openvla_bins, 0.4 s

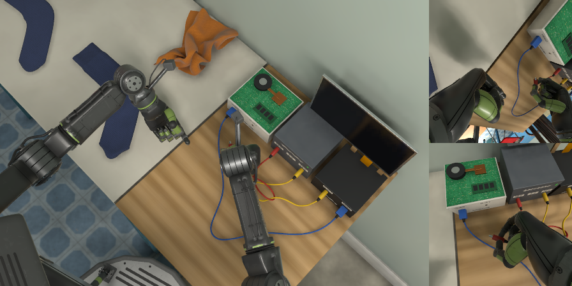R 46 23 1320, -49 -1 87, 87 -1 49, 1, tips 18 34 107, 19 54 109, 6 45 62, -10 43 56, -22 41 51. L -77 -5 1291, 61 79 -3, 0 -4 -100, 0, tips 21 -44 80, 17 -48 125, 6 -44 74, -10 -40 66, -22 -39 59. Base. Camera 1294, 0 -36 -93

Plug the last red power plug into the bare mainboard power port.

128 121 131 126 129 185 0 128 128 128 128 128 128 128 128 128 128 128 128 128 128 128 128 128 128 128 128 128 0 128 128 128 128 128 128 128 128 128 128 128 128 128 128 128 128 128 128
